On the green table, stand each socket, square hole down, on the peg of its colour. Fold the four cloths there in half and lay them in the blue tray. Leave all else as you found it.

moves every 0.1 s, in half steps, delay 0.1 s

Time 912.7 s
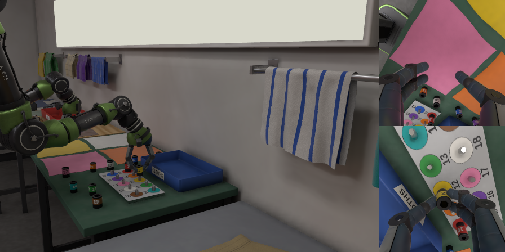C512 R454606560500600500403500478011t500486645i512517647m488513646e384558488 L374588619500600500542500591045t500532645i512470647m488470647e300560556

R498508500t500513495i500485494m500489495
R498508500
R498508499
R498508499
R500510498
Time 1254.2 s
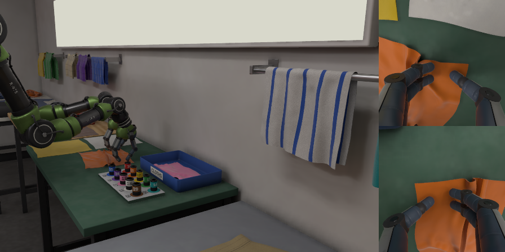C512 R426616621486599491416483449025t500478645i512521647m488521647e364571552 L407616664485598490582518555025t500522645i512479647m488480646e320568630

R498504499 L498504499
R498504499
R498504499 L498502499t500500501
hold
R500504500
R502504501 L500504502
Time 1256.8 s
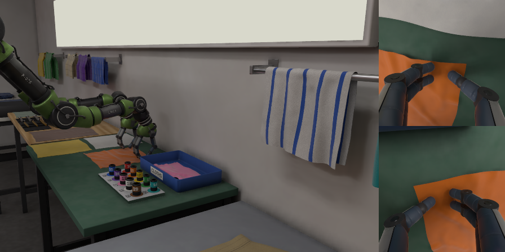C512 R447616633486599491416483449023t500480645i512521647m488521647e381558567 L420616674485598490582517555022t500519645i512479647m488480646e334558638

Lt500518503
Rt500480503 Lt500518503
R502510500 L500508502
R500508498 L498506500t500517503
R500502498 L498502499
R500496498 L496496499
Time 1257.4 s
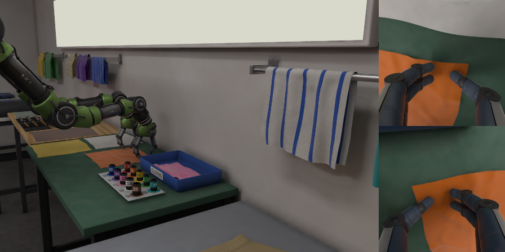C512 R446616633486599491416484449027t500477646i512521647m488521647e381558566 L420616674486599490582517555026t500523646i512479647m488480646e334558638

R497490497t500485502 L496490499
R492486494t500490502 L493484498t500510502
R490484494t500497501 L493482496t500505501
Rt500505500 Lt500497500
Rt500514498 L493492496t500489498
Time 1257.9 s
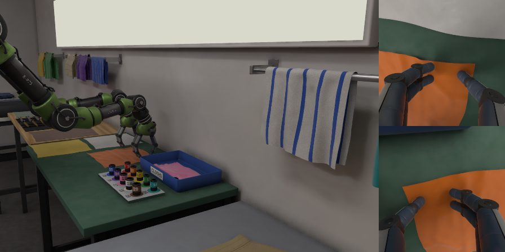C512 R446614633486599491416483449042t500462649i512521647m488521647e380559565 L420614674485598490582518555039t500536648i512479647m488480646e333559637

Rt500514497 Lt500487497
hold
Rt500505499
hold
Rt500497500i500504500m500504500 Lt500504500i500495500m500495500
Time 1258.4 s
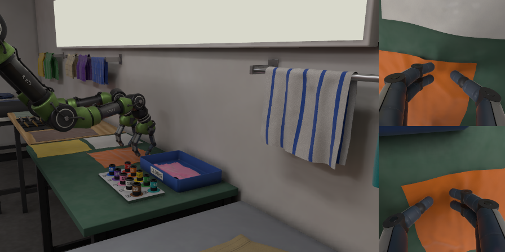C512 R445613633486599491416483449026t500477646i512521647m488521647e379559565 L419613673485598490582518555026t500523646i512479647m488480646e332560637

R495498495t500488500i500512500m500512500 L495498497t500512500i500488500m500487500
R492496494501500498500 L492496494501500498500
R485494489503500497500 L485496487
R478494485503500495500 L477494483503500495500m500497500
R471492480504500493500 L472490478504500493500
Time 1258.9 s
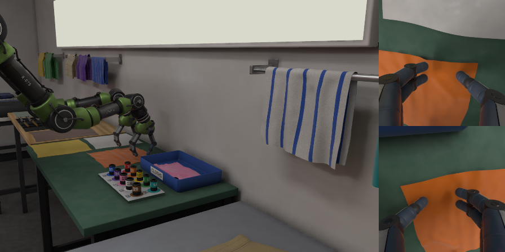C512 R445613632486599491416484449046t500468646i512531647m488531647e378561564 L418613673486599491582517555047t500533646i512469647m488469646e331561636

R468490479504500493500 L467490475504500493500
R466490477504498493500 L467490473504500493500
R466490477504498493500 L467490475504500493500
R466490477504500493500 L467490475506500492500
R468490477504500493500 L467490475506500492500
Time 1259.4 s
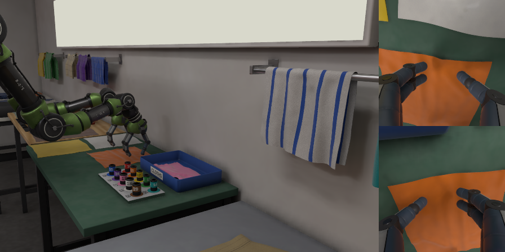C512 R438611627492600495415491448049t500466646i512533647m488533647e370567557 L411611668492599494583510556050t500534646i512467647m488467646e321567631

R468490477504500493500 L465492473504500493500
R466490477504500493500 L467492475504500493500
R468490479504500493500 L468492477504500493500
R473492480 L473492480505500495500
R480494486503498497500 L480494484
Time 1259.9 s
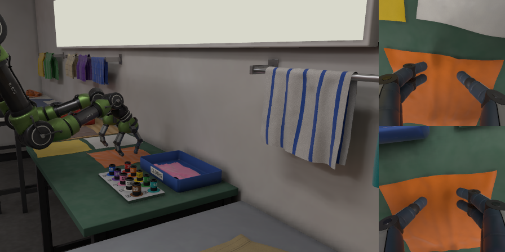C512 R431609623498600499415498448049t500466646i512533647m488533647e362572550 L404609662498600498583502556050t500534646i512467647m488467646e311572626

R486496491501498498500 L487496489501500498500
R493498496
hold
hold
hold
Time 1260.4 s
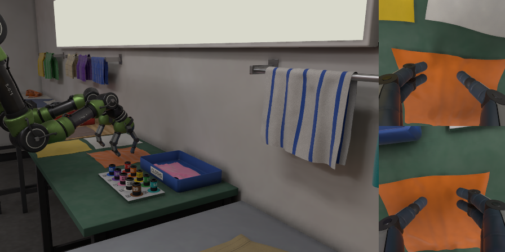C512 R428608621500600500415500447049t500466646i512533647m488533647e360573547 L402608660500600500583500556050t500534646i512467647m488467646e307574625

R500502498
R500504500 L500502500
R502508500 L502508500
R504512501 L504512501
R506516501 L506516501
R509520502 L508518500
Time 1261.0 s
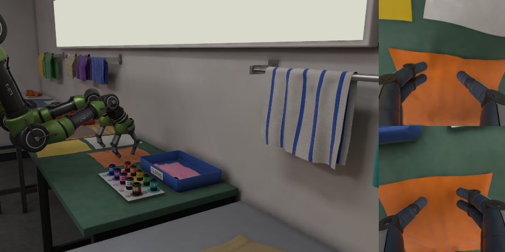C512 R429610621500600500415500447049t500466646i512533647m488533647e360573547 L402610660500600500583500556050t500534646i512467647m488467646e307574625

R509522502 L508520500
R509520502 L509522502
R508518500 L507520502
R506516501 L504518501
R504512501 L502512501
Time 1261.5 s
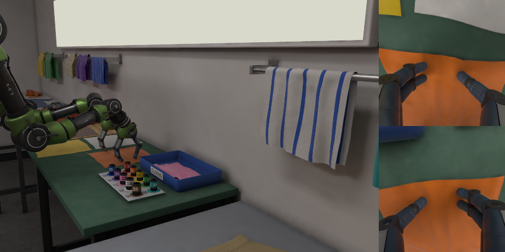C512 R431615621500600500415500447049t500466646i512533647m488533647e361573547 L405615661500600500583500556050t500534646i512467647m488467646e309573625

R502508501 L502508500
hold
hold
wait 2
R498502499 L498500499
R498504499 L498504499
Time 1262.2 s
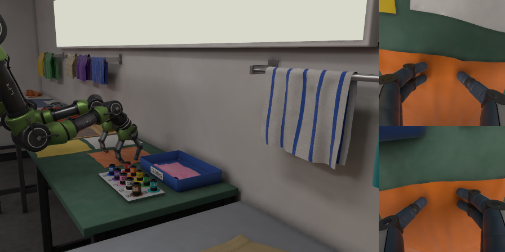C512 R432617622500600500415500447049t500466646i512533647m488533647e361573547 L405616661500600500583500556050t500534646i512467647m488467646e309573625

R498506499 L498506500
R498506499 L498506500
Ri500501500 L498508500
R500506498m500501500
hold
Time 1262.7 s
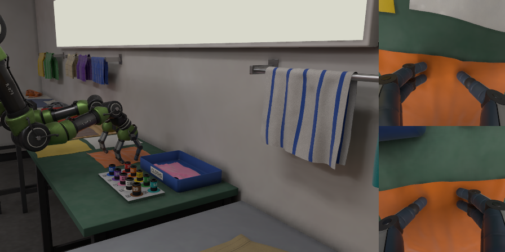C512 R432617622500600500415500447049t500466646i512532647m488532647e361573547 L405617661500600500583500556050t500534645i512467646m488467646e309573625

Rt500500499
Ri500501500m500501500
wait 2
Rt500504500i500497500m500497500 Lt500496500i500504500m500504500
R500504500t500511500i500489500m500488500 L500506500t500488500i500512500m500512500
R502504501t500511500 L502506501
R507504502t500511500i500488500m500496500 L503506503t500488500i500499500m500512500
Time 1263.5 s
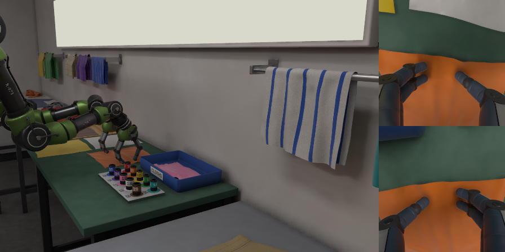C512 R432617622499600500415499447040t500472645i512530646m488530647e361573548 L405617661500600500583500556041t500528646i512468647m488472647e309573625

R509506504t500504500i500495500m500502499 L507506504t500495499i500507499m500503499
R509506504t500504500i500495500 L508506506t500486495i500517497m500510497
R507504504t500499500i500499500m500498500 L507504504t500479490i500527494m500516494
R507504504t500508497i500491498m500491499 L507504504t500480490i500528493m500516494
R507504504t500517493i500482495m500484497 L505502505t500486494i500519495m500513496
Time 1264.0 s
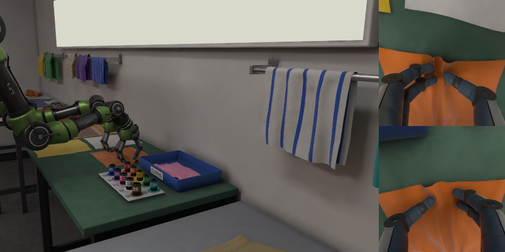C512 R433617623499600500415499447032t500479645i512527647m488531646e362572549 L407617662499600500583501556003t500506639i512484644m488489643e311572626

R507504502t500523489i500476492m500480494 L505500503t500496501i500507499m500505500
R505502503t500518492i500480493m500484495 L505500503t500502504i500501501m500501501
R504500501t500508497i500490497m500491498 L503502503t500504504i500499501m500500501
R502500501t500502502i500494500m500497501 L502504501t500506505i500499502m500499502
R502502501t500498503i500497501m500501502 Lt500506504i500498502m500498502
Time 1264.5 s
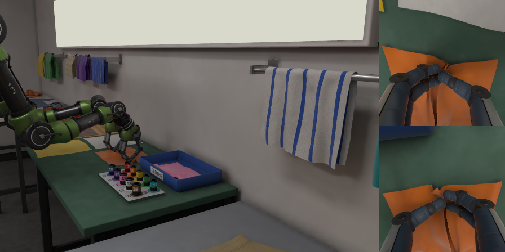C512 R435618623500600500415500447000t500497638i512510643m488514643e363572550 L408617663500600500583500556000t500503640i512489643m488492643e312572626

R500504500t500497503i500498500m500502501 Lt500505503m500497502
R500506500t500497503i500499500m500502501
Rt500496503i500500501m500503502 Lt500503502i500498502
Rt500496502i500501501
Rm500503502 Lm500497502
